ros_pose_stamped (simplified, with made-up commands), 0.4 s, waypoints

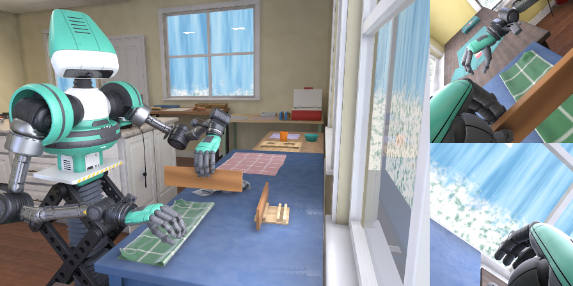R 516 -265 919, 71 5 -70, 70 4 71, 31, tips 15 24 124, 21 70 125, 4 70 125, -13 71 122, -27 73 109. L 472 41 999, -1 -8 -100, 12 99 -8, 3, tips 15 -37 124, 21 -57 125, 3 -54 125, -12 -52 122, -28 -53 110. Base. Camera 883 -961 1329, -33 92 -20, 94 33 -3
right_pose: {position: {x: 0.5159, y: -0.2645, z: 0.9193}, orientation: {x: 0.632, y: 0.672, z: 0.283, w: 0.263}}
right_gripper: {position: 0.0315}
right_thumb: {thumb_x: 0.0147, thumb_y: 0.0236, thumb_z: 0.1244}
right_index: {index_x: 0.0211, index_y: 0.0700, index_z: 0.1252}
right_middle: {middle_x: 0.0043, middle_y: 0.0701, middle_z: 0.1250}
right_ring: {ring_x: -0.0127, ring_y: 0.0712, ring_z: 0.1217}
right_little: {little_x: -0.0274, little_y: 0.0730, little_z: 0.1091}
left_pose: {position: {x: 0.4720, y: 0.0409, z: 0.9994}, orientation: {x: -0.059, y: -0.997, z: 0.042, w: 0.005}}
left_gripper: {position: 0.0034}
left_thumb: {thumb_x: 0.0152, thumb_y: -0.0371, thumb_z: 0.1239}
left_index: {index_x: 0.0209, index_y: -0.0569, index_z: 0.1250}
left_middle: {middle_x: 0.0034, middle_y: -0.0541, middle_z: 0.1251}
left_ring: {ring_x: -0.0123, ring_y: -0.0516, ring_z: 0.1219}
left_little: {little_x: -0.0276, little_y: -0.0527, little_z: 0.1096}
base: {forward: 0.0000, left: 0.0000, turn_left: 0.000}

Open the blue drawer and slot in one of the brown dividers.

right_pose: {position: {x: 0.5144, y: -0.2640, z: 0.9208}, orientation: {x: 0.631, y: 0.672, z: 0.283, w: 0.264}}
right_gripper: {position: 0.0316}
right_thumb: {thumb_x: 0.0145, thumb_y: 0.0237, thumb_z: 0.1245}
right_index: {index_x: 0.0210, index_y: 0.0704, index_z: 0.1252}
right_middle: {middle_x: 0.0043, middle_y: 0.0702, middle_z: 0.1249}
right_ring: {ring_x: -0.0127, ring_y: 0.0711, ring_z: 0.1217}
right_little: {little_x: -0.0272, little_y: 0.0737, little_z: 0.1093}
left_pose: {position: {x: 0.4704, y: 0.0416, z: 1.0006}, orientation: {x: -0.059, y: -0.997, z: 0.042, w: 0.004}}
left_gripper: {position: 0.0000}
left_thumb: {thumb_x: 0.0132, thumb_y: -0.0735, thumb_z: 0.1047}
left_index: {index_x: 0.0196, index_y: -0.0353, index_z: 0.1142}
left_middle: {middle_x: 0.0052, middle_y: -0.0421, middle_z: 0.1192}
left_ring: {ring_x: -0.0118, ring_y: -0.0467, ring_z: 0.1188}
left_little: {little_x: -0.0272, little_y: -0.0531, little_z: 0.1096}
base: {forward: -0.0588, left: 0.0523, turn_left: -0.021}
